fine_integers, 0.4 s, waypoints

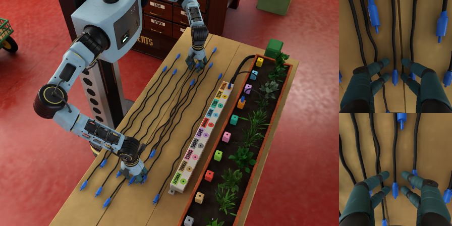R 382 -475 15, 0 1 -100, 100 -6 0, 23, tips 19 -20 131, 19 19 131, -19 19 131, -19 -20 131. L 367 199 15, 0 -1 -100, -99 11 0, 23, tips 18 19 131, 19 -20 131, -19 -20 131, -19 19 131. Base. Camera 753 -911 1202, -26 53 -81, 90 43 0
38197,-47478,1459,-22802,-21496,-112,2314,1854,-1990,13073,1857,1944,13074,-1857,1938,13066,-1857,-1957,13063,36712,19916,1491,20918,-23331,188,2286,1835,1949,13134,1857,-1956,13102,-1857,-1983,13099,-1857,1901,13084,0,0,0

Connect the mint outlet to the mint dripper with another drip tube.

38183,-47490,1244,-22763,-21454,-144,0,1854,-567,12602,1857,-128,12319,-1857,-89,12308,-1857,122,12317,36793,19874,1214,20895,-23310,206,1173,1834,1351,13134,1857,-1456,13102,-1857,-1482,13098,-1857,1503,13085,10,-1,0
